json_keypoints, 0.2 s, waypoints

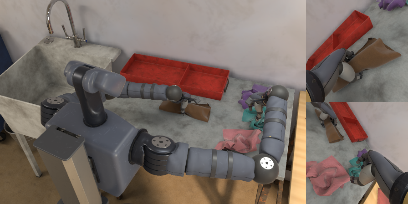R 560 -421 142, 0 0 -100, 77 64 0, 32, tips 15 15 124, 15 79 125, 6 44 74, -10 40 66, -21 39 60. L 567 -91 15, 0 0 -100, -100 -8 0, 39, tips 16 -24 123, 21 -77 125, 4 -77 125, -12 -77 122, -27 -79 109. Base. Camera -472 -558 1141, 62 39 -68, 48 -87 -6
{"right": {"points": [559.8, -420.3, 261.5, 539.8, -437.5, 141.6, 579.6, -404.2, 141.4], "thumb": [14.7, 14.8, 124.2], "index": [15.2, 79.5, 125.2], "middle": [5.7, 43.9, 73.8], "ring": [-9.7, 40.3, 66.3], "little": [-21.0, 38.9, 59.6]}, "left": {"points": [567.0, -90.8, 135.2, 538.0, -93.5, 15.2, 596.5, -88.6, 15.3], "thumb": [15.6, -23.6, 123.5], "index": [20.9, -77.2, 125.3], "middle": [4.0, -77.4, 125.4], "ring": [-12.3, -77.4, 121.6], "little": [-27.5, -79.0, 109.2]}, "base": [0.0, 0.0, 0.000]}

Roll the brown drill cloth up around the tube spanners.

{"right": {"points": [559.4, -420.3, 261.7, 539.4, -437.6, 141.8, 579.3, -404.1, 141.7], "thumb": [14.8, 15.3, 124.3], "index": [15.2, 79.0, 125.2], "middle": [5.7, 43.8, 73.8], "ring": [-9.9, 40.4, 65.7], "little": [-20.7, 38.8, 59.6]}, "left": {"points": [566.8, -90.0, 142.0, 545.6, -92.1, 22.0, 588.7, -88.5, 22.1], "thumb": [17.0, -41.8, 119.0], "index": [20.4, -63.5, 122.6], "middle": [4.3, -70.0, 123.5], "ring": [-12.2, -75.5, 121.2], "little": [-27.5, -78.3, 109.2]}, "base": [-0.1, 0.0, 0.000]}
